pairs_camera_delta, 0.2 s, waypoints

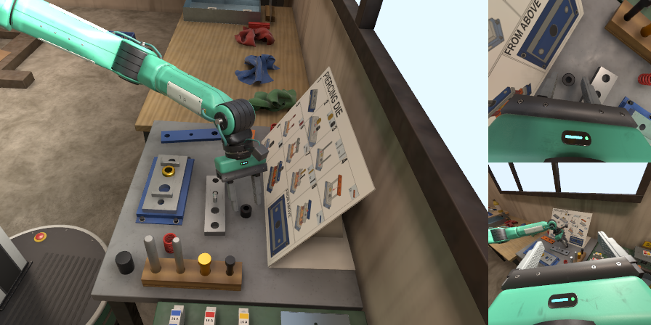R -324 12 340, 82 -23 52, 55 51 -66, 110. L 5 95 810, 13 94 32, -92 23 -31, 48. Camera 671, 5 -72 -69

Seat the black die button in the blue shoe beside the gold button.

R: position x=+0 y=+0 z=+0 rotation rx=-0.1 ry=+0.0 rz=+0.0 | L: position x=+0 y=+13 z=+13 rotation rx=-0.1 ry=+0.4 rz=+0.3
